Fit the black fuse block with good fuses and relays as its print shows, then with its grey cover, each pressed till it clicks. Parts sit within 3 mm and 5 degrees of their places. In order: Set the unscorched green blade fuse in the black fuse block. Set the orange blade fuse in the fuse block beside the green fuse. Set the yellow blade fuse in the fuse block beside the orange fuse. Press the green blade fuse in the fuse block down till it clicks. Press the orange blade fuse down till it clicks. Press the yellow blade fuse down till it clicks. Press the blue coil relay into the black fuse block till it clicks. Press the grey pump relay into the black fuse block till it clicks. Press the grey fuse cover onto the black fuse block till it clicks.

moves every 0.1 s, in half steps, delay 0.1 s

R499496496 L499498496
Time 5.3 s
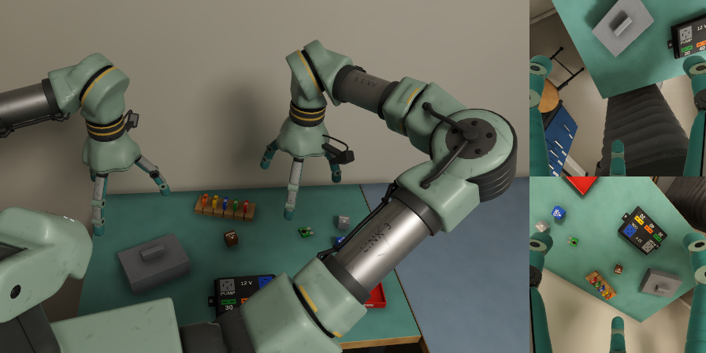C541 R524644413500600500404500471142t500418647i571541647m429541647e568581357 L442651406500600500596500529142t500582647i571459647m429459647e381603372

R499496498
R506496498
R515498502503500501500
R526498504506500505500
R538498507508500506500
R549500510509500508500
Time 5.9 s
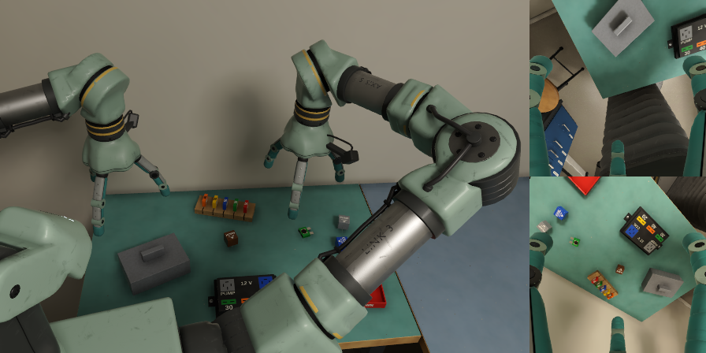C541 R527644414499600501404499471142t500418647i571541647m429541647e569583356 L442651406500600500596500529142t500582647i571459647m429459647e381603372

R560504511509500508500
R567510513509498510500
R571518513510496512500
R576528514512496513500
R576540516512494513500
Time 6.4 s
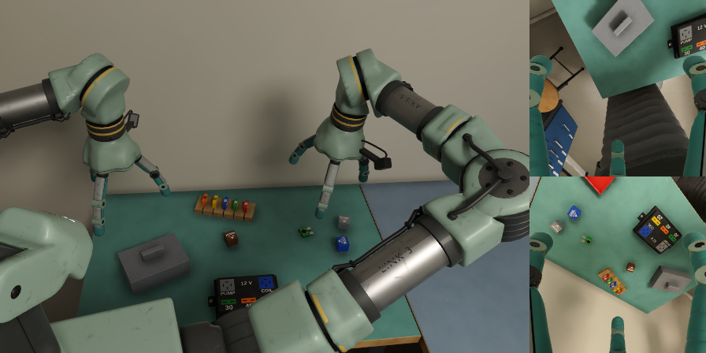C541 R542647418489599509405493469142t500418647i571541647m429541647e581596349 L442651406500600500596500529142t500582647i571459647m429459647e381603372

R572550517512490513500e540590487
R563562520510488512500e533596498
R551574522510484512500e526604509
R534584529510480512500e516606518
R517592534509474510500e507612529
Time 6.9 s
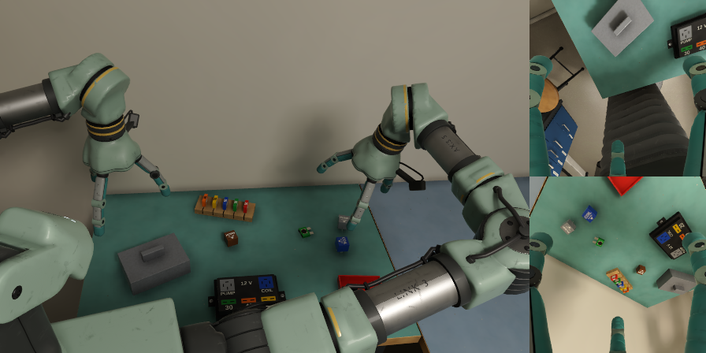C541 R556659423478596516409486461142t500418647i571541647m429541647e588614347 L442651406500600500596500529142t500582647i571459647m429459647e381603372

R496596541509470508500e494614542
R475596546510464505500e484612555
R452592555510460505500e469604568
R431584561511454503500e456592579
R413570569514452498500e444578589
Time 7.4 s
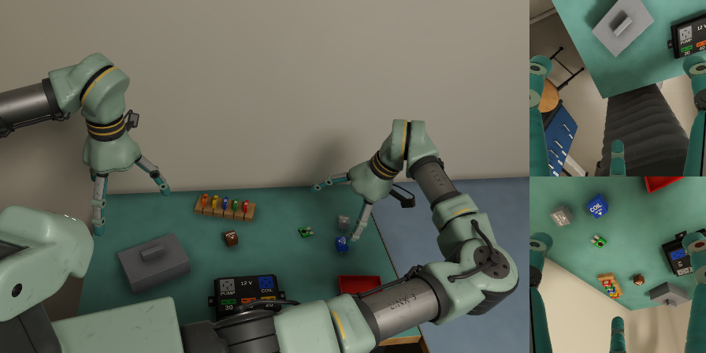C541 R553684436466593515425483435142t500418647i571541647m429541647e584642360 L442651406500600500596500529142t500582647i571459647m429459647e381603372

R401556571515448493500e432562597
R391540574516446491500e424544597
R387522573517446488500e417526597
R383508568518448484500e413508596
R386500557509456482500
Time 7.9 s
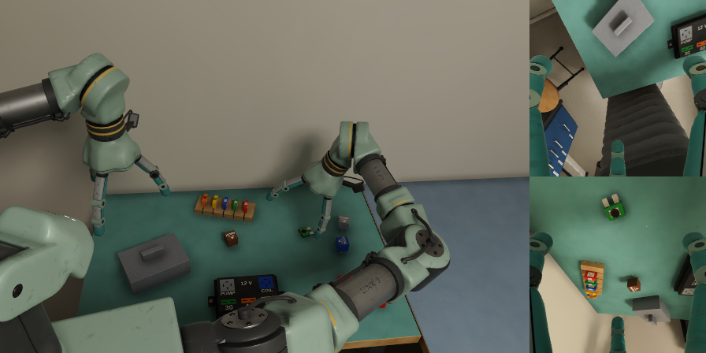C541 R532695451466593511455494411142t500418647i571541647m429541647e571651377 L442651406500600500596500529142t500582647i571459647m429459647e381603372

R392492544500466481500
R403486532493478479500
R414478525493486477500
R422470520492490475500
R433464515493494477500
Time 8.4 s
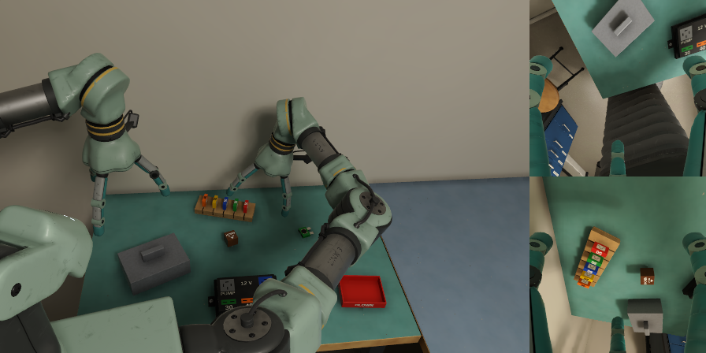C541 R508694462478598504480499402142t500418647i571541647m429541647e550647396 L442651406500600500596500529142t500582647i571459647m429459647e381603372

R443460512495496478500
R452460509498498480500
R463462508499498484500
R472468505500498487500
R480474502501498489500
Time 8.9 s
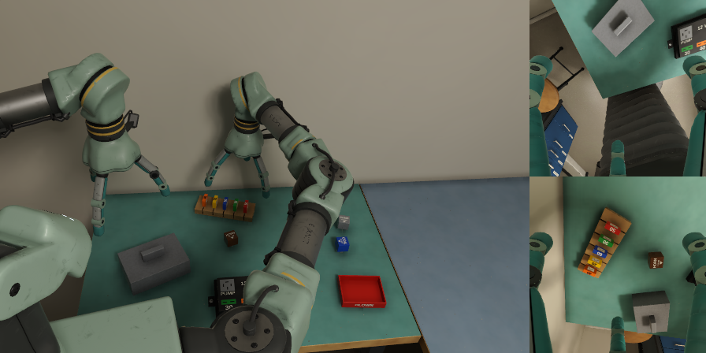C541 R496686465495600500483499401142t500418647i571541647m429541647e534638405 L442651406500600500596500529142t500582647i571459647m429459647e381602372

R487482500
hold
hold
hold
hold
hold
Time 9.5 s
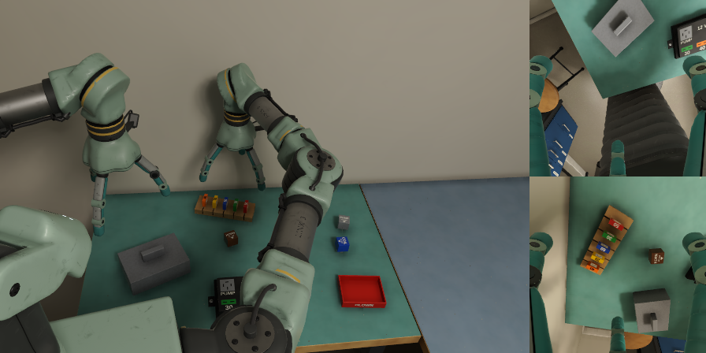C541 R494682466500600500484500401142t500418647i571541647m429541647e530635406 L442651406500600500596500529142t500582647i571459647m429459647e382602372

R498496494
R498494492
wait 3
Rt500504499i497498499m503498499
Rt500511503i487493504m513493504
Rt500515504i477486506m523486506
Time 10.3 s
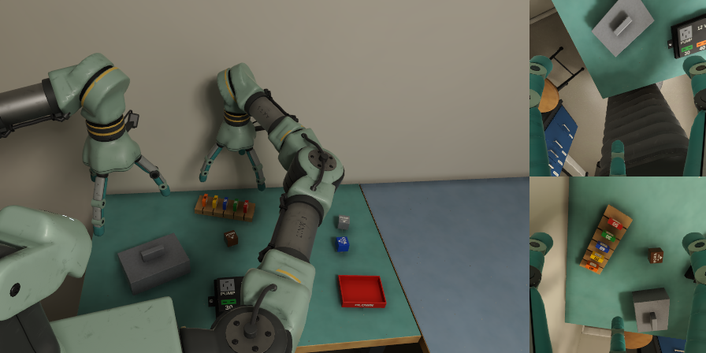C541 R494682466500600500484500401142t500419647i570540647m430540647e530635406 L442651406500600500596500529142t500582647i571459647m429459647e381602372

Rt500515503i477486504m523486504
Rt500510501i476486502m524486502
Rt500508500i476487499m524487499
Rt500508499i479488498m521488498
Rt500510498i481489497m519489497
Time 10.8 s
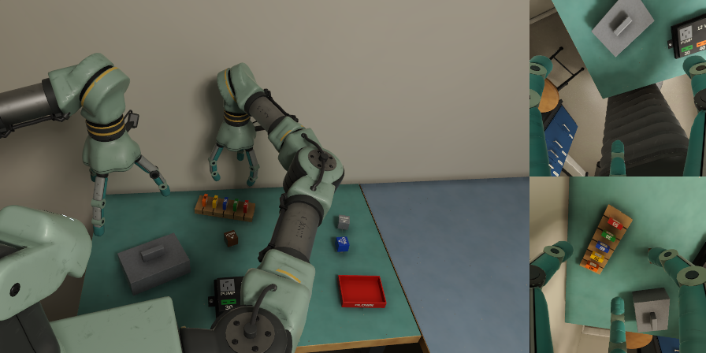C541 R494682466500600500484500401081t500439650i537521652m463521652e530635406 L442651406500600500596500529142t500582647i571459647m429459647e381602372

Rt500512497i483490497m517490497
Rt500510497i484491496m516491496
hold
hold
hold
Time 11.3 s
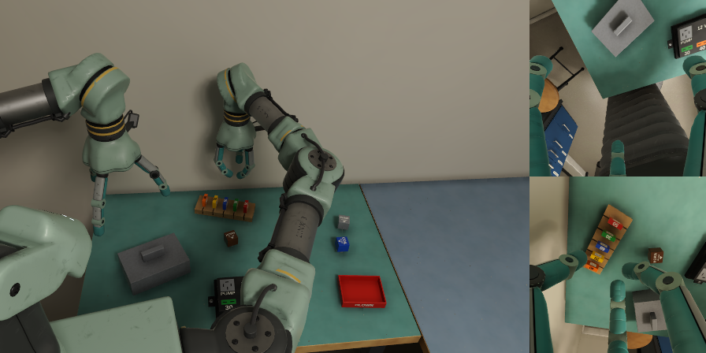C541 R494682466500600500484500401031t500455647i511506647m489506647e530635406 L442651406500600500596500529142t500582647i571459647m429459647e381602372

R499514496
R497532497
R499554496
R497564497
R499568496
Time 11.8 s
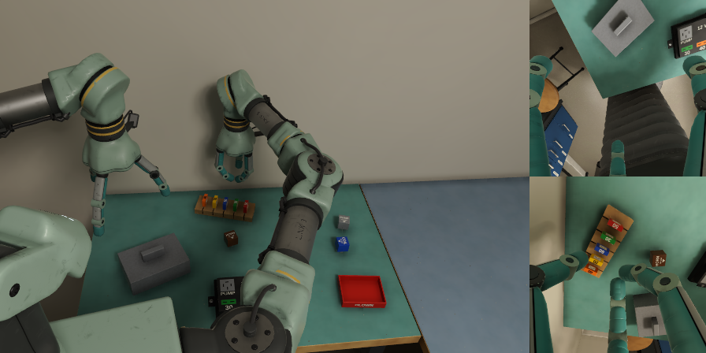C541 R493689466500600500484500401027t500456646i509505646m491505646e531640406 L442651406500600500596500529142t500582647i571459647m429459647e381602372

R497568497
R499568496
R499568496
R499562496
R499554496
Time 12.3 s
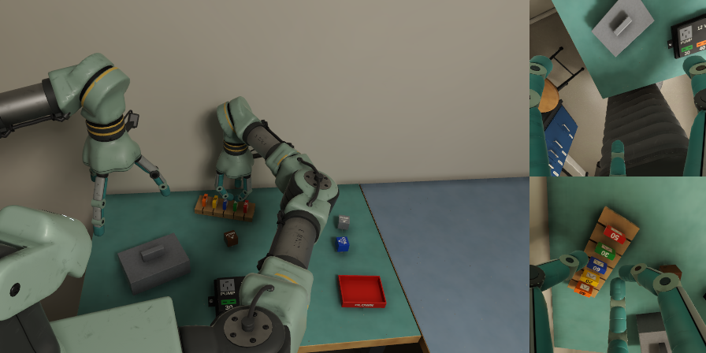C541 R493704466500600500484500401027t500456646i509505646m491505646e530648405 L442651406500600500596500529142t500582647i571459647m429459647e381602372

R499542498e482536497
R499532496e483530499
R497518497
R499506496
hold
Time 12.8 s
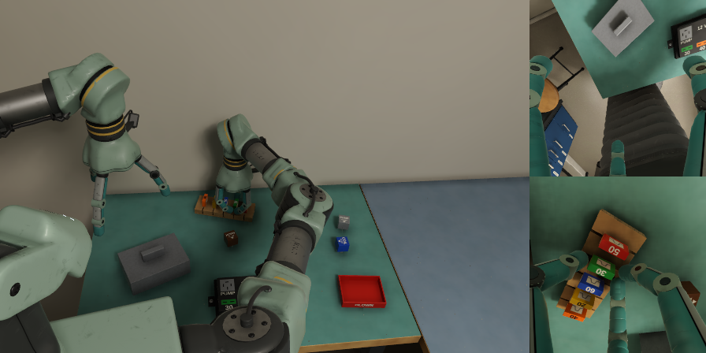C541 R493715466500600500484500401027t500456646i509505646m491505646e528655404 L442651406500600500596500529142t500582647i571459647m429459647e381602372

hold
hold
Rt500504500i497498500m503498500
Ri496498500m504498500
Rt500505500i496498500m504498500
Rt500505500i496498500m504498500
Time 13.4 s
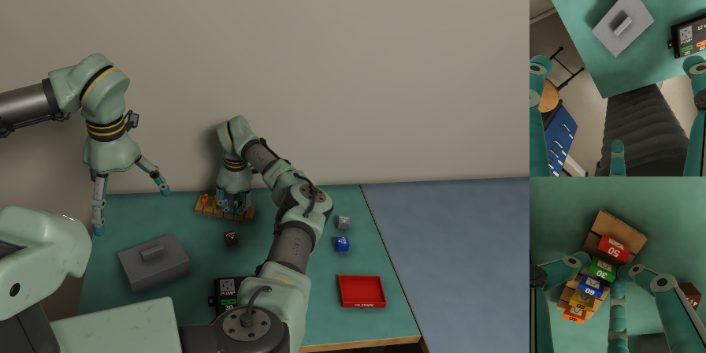C541 R493715466500600500484500401022t500459646i507504647m493504647e528655404 L442651406500600500596500529142t500582647i571459647m429459647e381602372

hold
Rt500504499i493496495m507496495
Rt500513496i481490486m519490486
Rt500523492i472484476m528485476
R499494496t500525491i471484474m529484474
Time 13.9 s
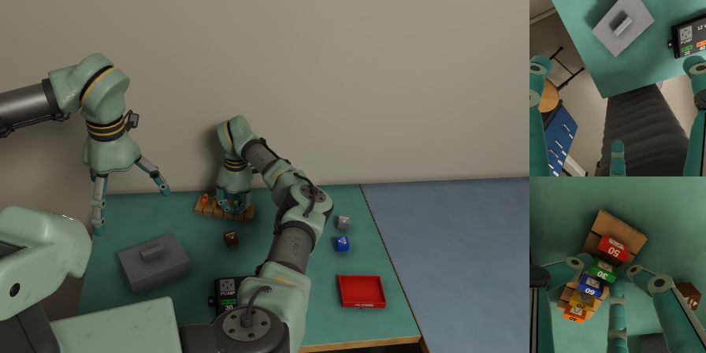C541 R493715466500600500484500401017t500462646i505502646m495502646e528655404 L442651406500600500596500529142t500582647i571459647m429459647e381602372

R499476496t500525491i470484474m530484474
R498452494m529484475
R497426484500506500500
R496414466500516500500
R495430430500534500500e551470488
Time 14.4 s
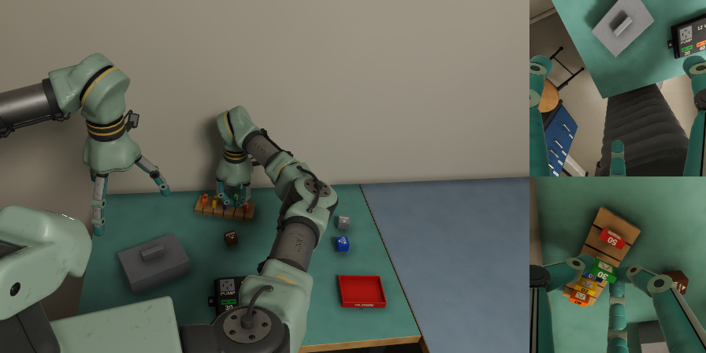C541 R493706465500600500482500402016t500463646i505502646m495502646e530651404 L442651406500600500596500529142t500582647i571459647m429459647e381602372

R494456399500550500500
R491480379499560498500
R490488375498564501500
R490494373498566501500
R490498373498566501500e547520469
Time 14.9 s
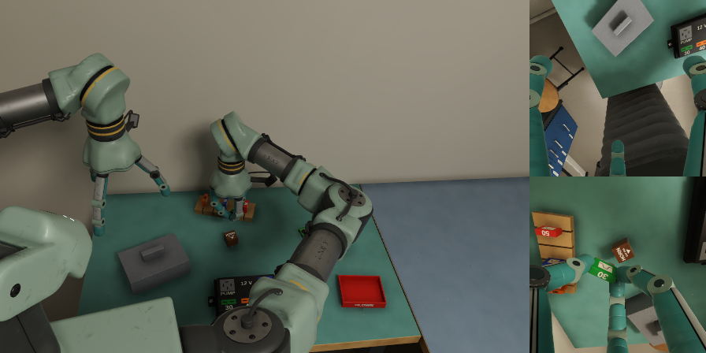C541 R492698441500600501443501418016t500463646i505502646m495502646e545649398 L442651406500600500596500529142t500582647i571459647m429459647e381602372

R490502373498566501500
R490504373498566501500e531522473
R490508373498564501500e524526476
R490512375498564501500e518528478
R490518382498562501500e514522483
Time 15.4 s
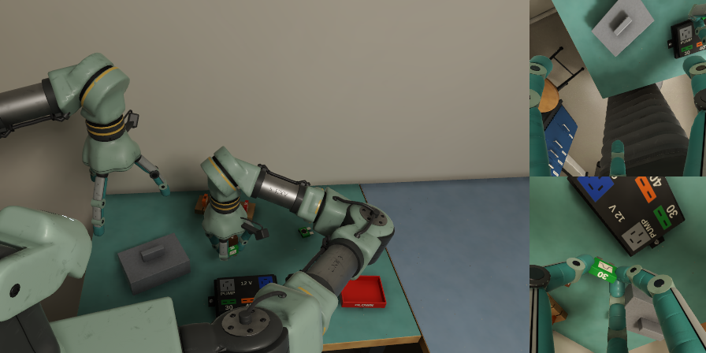C541 R490700410500600501408500461016t500463646i505502646m495502646e555656390 L442651406500600500596500529142t500582647i571459647m429459647e381602372

R491524392498556501500
R493534425497538499500
R496538459498520501500
R496528487
hold
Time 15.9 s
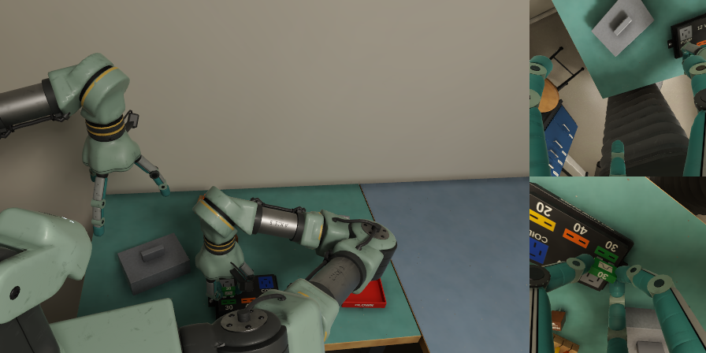C541 R489707395500600500401500488016t500463646i505502646m495502646e557661388 L442651406500600500596500529142t500582647i571459647m429459647e382603372

hold
hold
R501500497501502497500
R501504497503502497500
R501510497503502497500
R499514498e502498499
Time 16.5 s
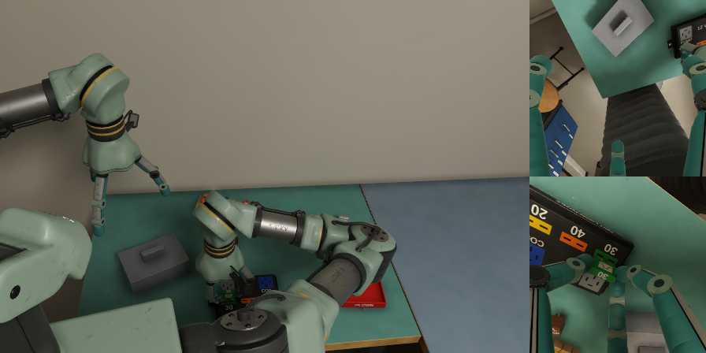C541 R489708395501600501401501489016t500463646i505502646m495502646e557663387 L442651406500600500596500529142t500582647i571459647m429459647e382603372

R499514496e502496499
R499510498502500499500e502494499
R499508496t500524492
R499510498
hold
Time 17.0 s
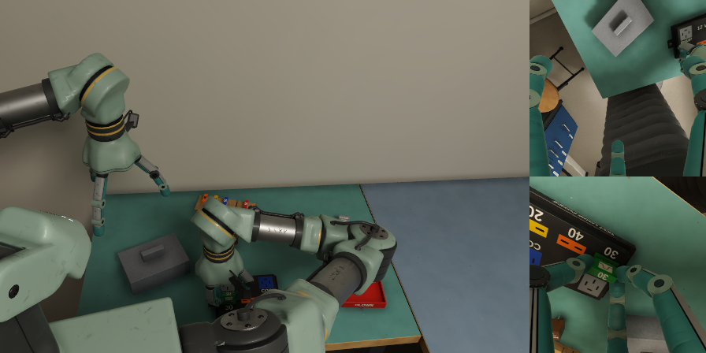C541 R489711395502600502401502489016t500463646i505502646m495502646e557662387 L442651406500600500596500529142t500582647i571459647m429459647e381602372

R499508498
R499508498
hold
hold
Rt500491500i504503501m496503501
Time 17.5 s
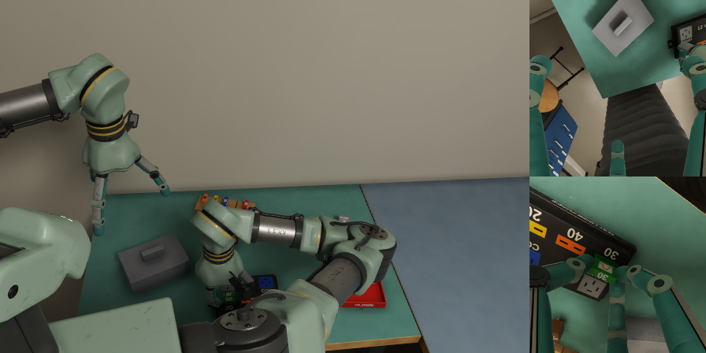C541 R489711395502600502401502489016t500463646i505502646m495502646e557662387 L442651406500600500596500529142t500582647i571459647m429459647e382603372

Rt500486500
Rt500482499
Rt500493500
Rt500503501
Rt500508502
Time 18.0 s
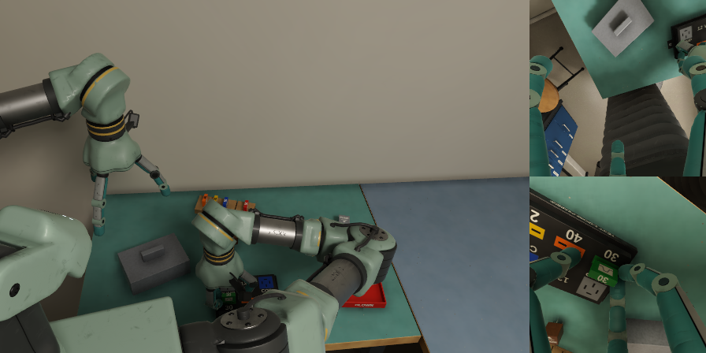C541 R489713395501600502401502489032t500447645i509505647m491505647e557662386 L442651406500600500596500529142t500582647i571459647m429459647e382603372

Rt500506501
hold
hold
hold
hold
R499476496
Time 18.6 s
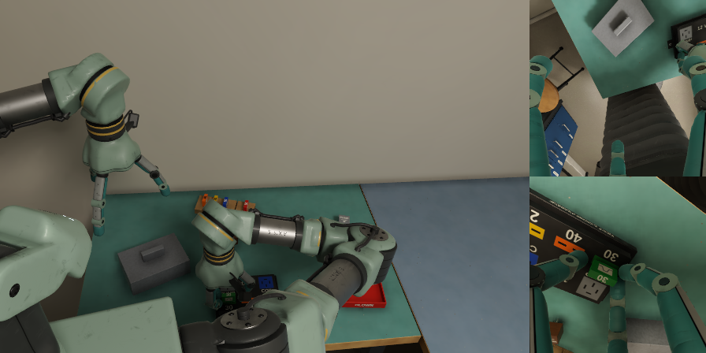C541 R489712395501600502401502489027t500455647i509505647m491505647e557662386 L442651406500600500596500529142t500582647i571459647m429459647e381602372

R498454501500498500500
R492436521500488500500
R488436548500476500500
R481454579498460501500
R477476600497448499500
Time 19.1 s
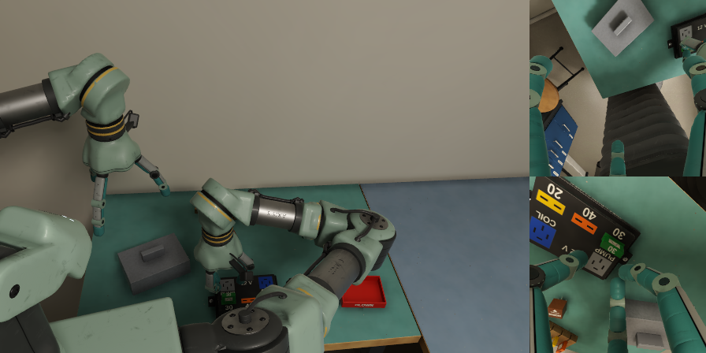C541 R488702401501600502402501479027t500455647i509505647m491505647e556657390 L442651406500600500596500529142t500582647i571459647m429459647e381602372

R475494613497442499500
R473498615500442500500
R475500615500442500500
R475502613500440500500
R475506613500440500500
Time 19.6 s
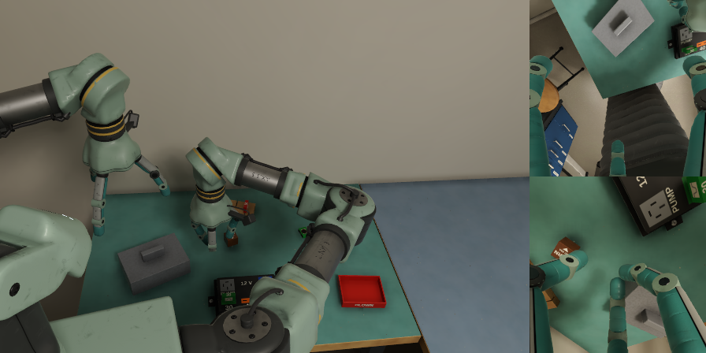C541 R482701427501600500421501439027t500455647i509505647m491505647e547650397 L442651406500600500596500529142t500582647i571459647m429459647e382602372

R473510613503440501500
R473514613503440501500
R475516613503442501500
R475516608500444500500
R477516600500448500500
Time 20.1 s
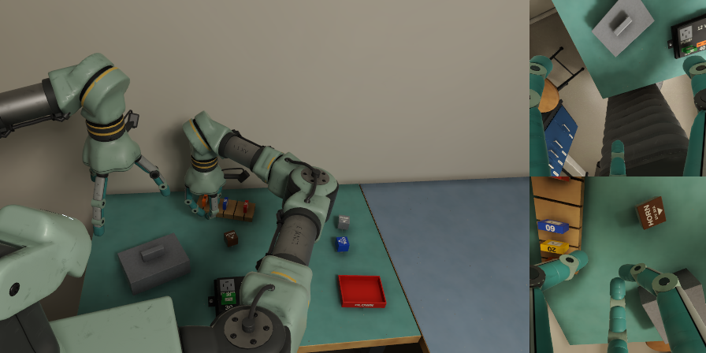C541 R476704454500600500458500409027t500455647i509505647m491505647e530645405 L442651406500600500596500529142t500582647i571459647m429459647e382602372

R479514580502456499500
R484510557503468501500
R493504530503482501500
hold
R499498498502498499500
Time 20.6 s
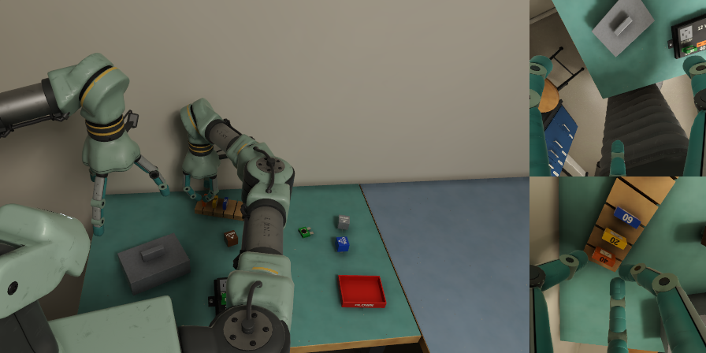C541 R473707470500600499484499401027t500455647i509505647m491505647e511643409 L442651406500600500596500529142t500582647i571459647m429459647e382602372

hold
hold
R498512494
R498526494
R498534494
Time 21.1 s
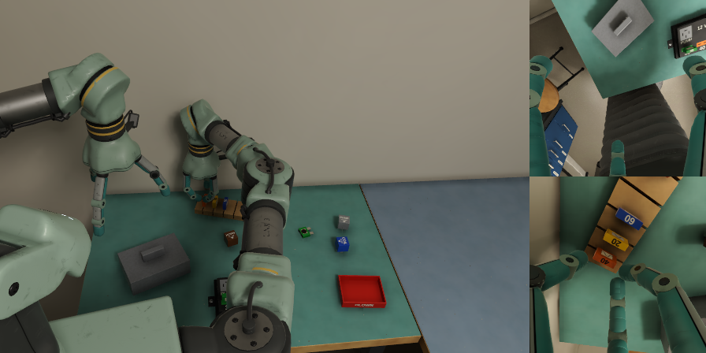C541 R473709470500600500484500401027t500455647i509505647m491505647e510644409 L442651406500600500596500529142t500582647i571459647m429459647e382602372

R499530496
R499520496
hold
hold
hold
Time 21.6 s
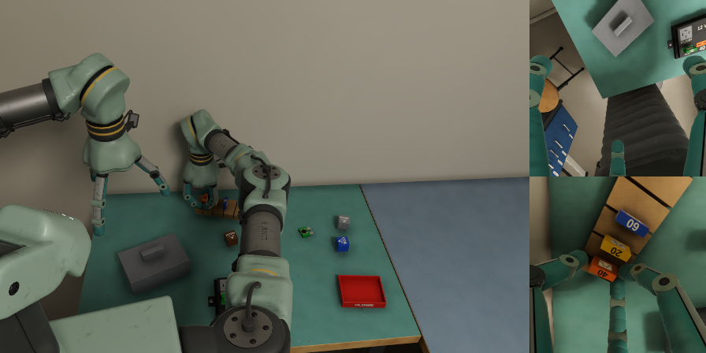C541 R472715470500600500484500401027t500455647i509505647m491505647e509647409 L442651406500600500596500529142t500582647i571459647m429459647e382602372

Rt500505500i495497500m505497500
hold
Rt500505500
Rt500505500
Rt500504499i492496495m508496495
Rt500513497i481490487m519490487
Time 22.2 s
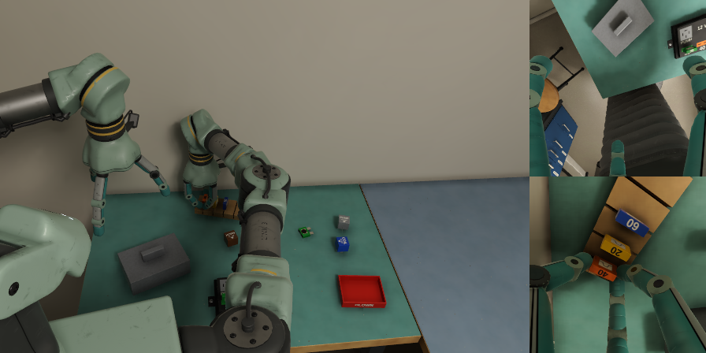C541 R472714470500600500484500401020t500461647i507503648m493503648e509647409 L442651406500600500596500529142t500582647i571459647m429459647e382602372

Rt500523492i471484476m529484476
R500492494t500526491i469483473m531484473
R500474494i468483473m531484473
R500452494t500522492i471485476m529485476
R505426482500508500500t500517495i476488483m524488483
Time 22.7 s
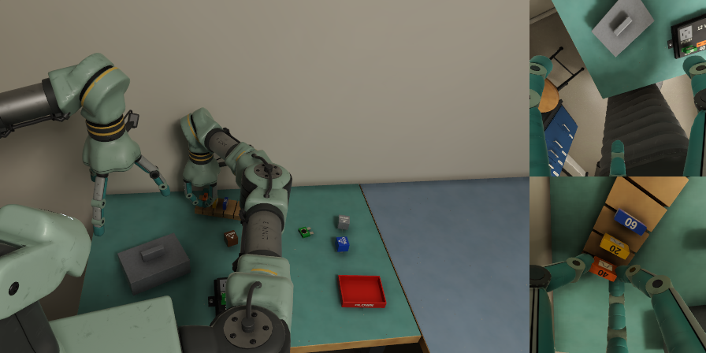C541 R473712470500600500484500401016t500463646i505502647m495501647e510647409 L442651406500600500596500529142t500582647i571459647m429459647e382602372

R511418461500518500500i476488482
R523432432500532500500i476487482
R532456408500544500500t500520494i473486479m527486479
R539474391500552500500t500522492i471484475m529485475e602516472
R541482382498558501500t500525491i468483472m531483472
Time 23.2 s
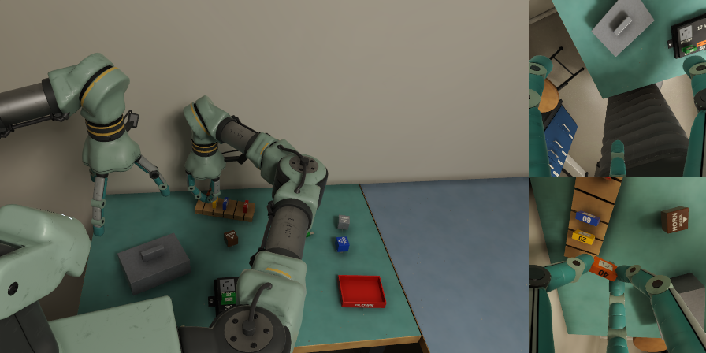C541 R477698457500600501463501407016t500463646i505502647m495502647e525640407 L442651406500600500596500529142t500582647i571459647m429459647e382602372

R542486380498560501500
R542488380497560499500
R542490380497560499500
R542494380497560499500
R542498380498560501500
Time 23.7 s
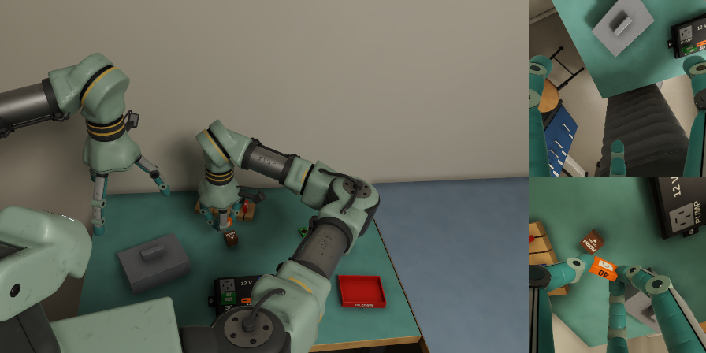C541 R488696427500600501422500438016t500463646i505502647m495502647e551645396 L442651406500600500596500529142t500582647i571459647m429459647e381603372

R542502380498560501500
R540504381498560501500
R539508383498558501500
R532524402497548499500
R525542425497536499500
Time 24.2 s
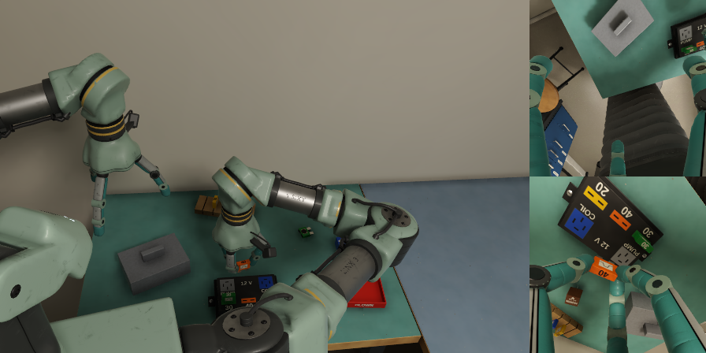C541 R497697403500600501403500475016t500463646i505502647m495502647e563649386 L442651406500600500596500529142t500582647i571459647m429459647e381603372

R513550456497522499500t500523492i470484474m530484474
R506546479t500517495i476487482m524488482 L497498499
R500530494500502500500
R497514499
hold
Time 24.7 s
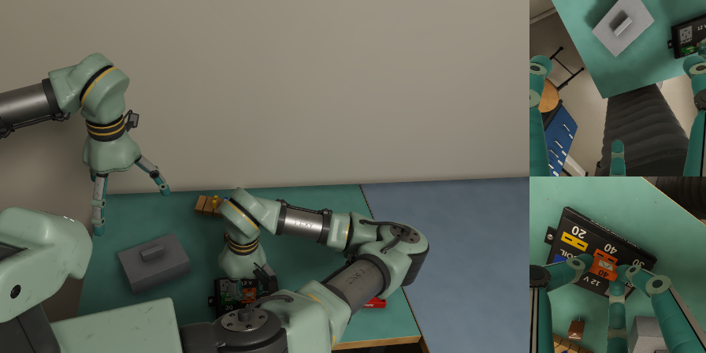C541 R500707396500600500401500488016t500463646i505502647m495502647e567654380 L442651406500600500596500529142t500582647i571459647m429459647e381603372

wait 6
R499498498
hold
hold
hold
R498500501501504502500
R499502503499508503500
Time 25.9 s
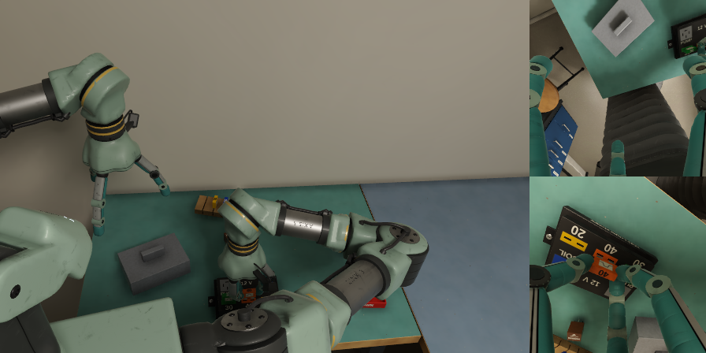C541 R500707396500600500401500488016t500463646i505502647m495502647e567655380 L442651406500600500596500529142t500582647i571459647m429459647e381603372

R499502503499508503500
R498502501
R499504498
R499510498
R499512498
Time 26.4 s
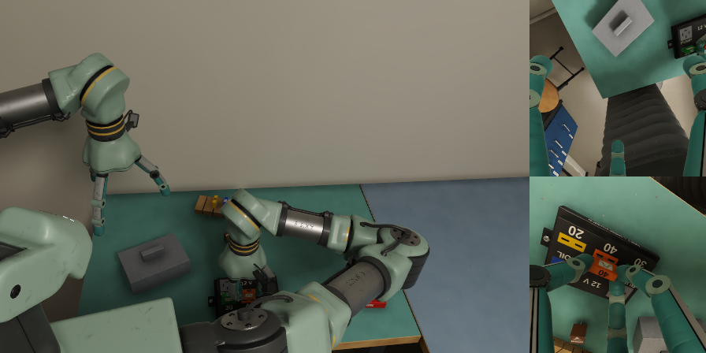C541 R500709397499600499400498492016t500463646i505502647m495502647e568655379 L442651406500600500596500529142t500582647i571459647m429459647e381603372

R499510498
R499508496t500519494i474486480m525487480
R499508496t500521493i472485477m527485477
R497508499t500524492i469484474m530484474
R497508499t500525491i468483472m531483472
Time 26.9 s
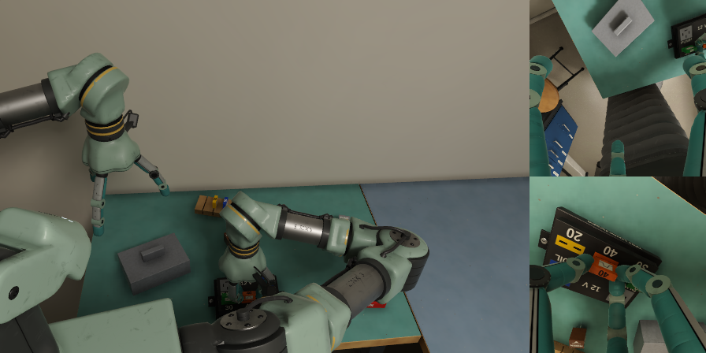C541 R500711397499600499400499492016t500463646i505502647m495501647e568656379 L442651406500600500596500529142t500582647i571459647m429459647e382603372

hold
hold
Rt500490500i502502499m498503499
Rt500485500i504503500m496503500
Rt500482500
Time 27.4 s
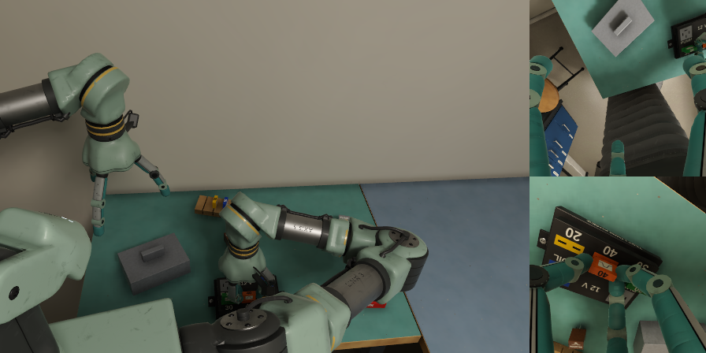C541 R499711397499600499400499492020t500459646i506502647m494502647e568657379 L442651406500600500596500529142t500582647i571459647m429459647e382603372

Rt500493500i502503500
Rt500505500i501504500
Rt500509501i501505500m500501500
Rt500507500i501505500
Rt500504500
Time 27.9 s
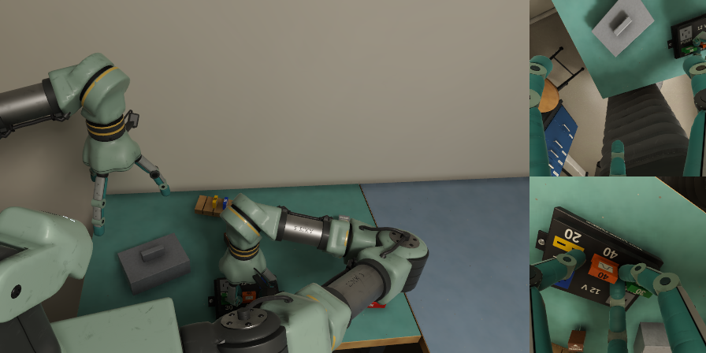C541 R500712397499600499400499492028t500454646i509505646m492505647e568657379 L442651406500600500596500529142t500582647i571459647m429459647e381603372

Ri501504501
Ri501503502
Ri500502503
Ri498501502
Ri498500502
Ri499500500
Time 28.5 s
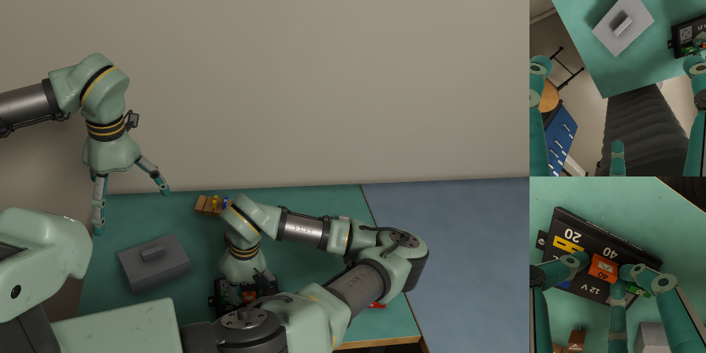C541 R500712397499600499400499492026t500457646i508505648m492505647e568657379 L442651406500600500596500529142t500582647i571459647m429459647e381603372

R499484498i500500499
R499464498i503502499
R494446514502492499500i506503500
R487440540502478499500i502501499
R478452570500462500500i499499499
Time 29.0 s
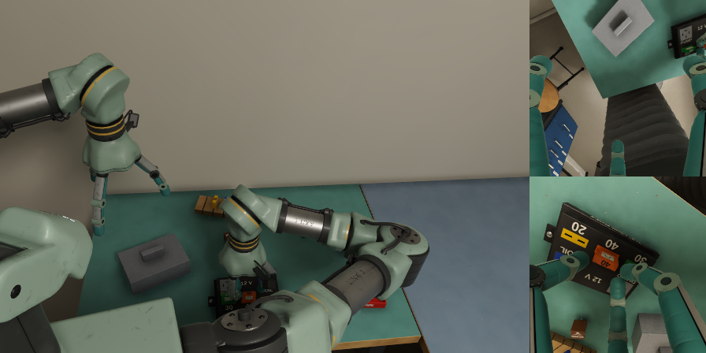C541 R499704400499600500401499486028t500457646i511507647m492505647e566653381 L442651406500600500596500529142t500582647i571459647m429459647e381603372

R472472592500450500500t500499500
R468488604500444500500i498499500
R467496609502440499500
R467500609502440499500
R467502609502440499500t500499501
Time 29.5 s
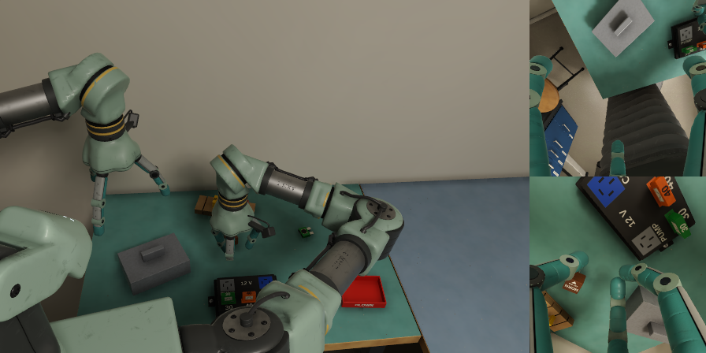C541 R493701421499600499414498450027t500456646i509505647m492505647e558650390 L442651406500600500596500529142t500582647i571459647m429459647e381603372

R467504609502440499500
R468508611504440499500
R468512611504438501500
R469516608503440501500
R470516604502442499500
